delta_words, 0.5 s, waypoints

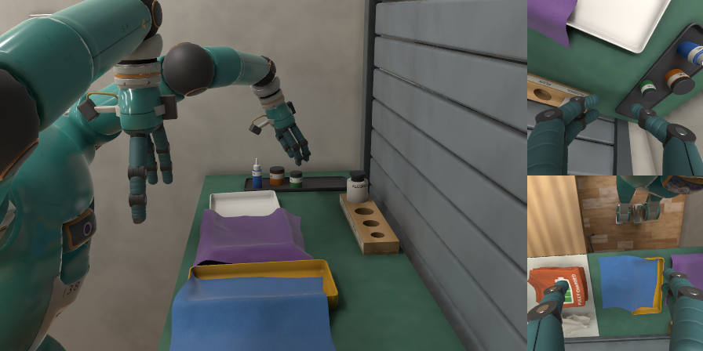R -165 234 663, 0 100 0, -1 0 100, 126, tips 0 -75 146, 12 74 147, -12 74 147. L 71 351 1237, 36 92 15, -39 1 92, 42, tips 0 30 146, 12 -30 146, -12 -30 147. Base. Camera 477, -1 31 95, 100 3 0

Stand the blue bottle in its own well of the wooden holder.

R right 0 L left 121 down 16 away 84 ccw 8 close 2t500500500i500502500m500502500
